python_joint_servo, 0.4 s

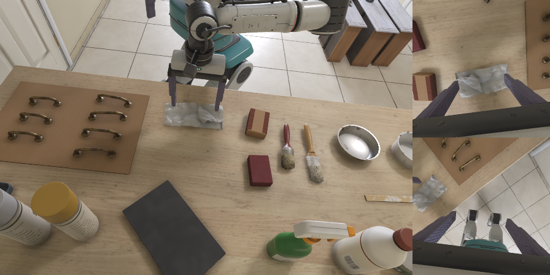R joints 136 -2 -97 71 -44 97 -107, 366 70 250, 0 0 -100, 0 -100 0, 128. L joints -24 115 32 108 114 -89 -105, 391 382 101, 0 0 -100, 70 -71 0, 116. Torso joints 230. Camera 728 748 666, -41 -37 -83, -75 65 8
right.servo_j([2.376, -0.040, -1.699, 1.232, -0.761, 1.699, -1.868])
right.gripper.move(0.128)
left.servo_j([-0.410, 2.016, 0.563, 1.890, 1.988, -1.547, -1.835])
left.gripper.move(0.116)
torso.move(0.230)

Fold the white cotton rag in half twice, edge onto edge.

left.servo_j([-0.490, 1.998, 0.519, 1.896, 1.922, -1.444, -1.811])
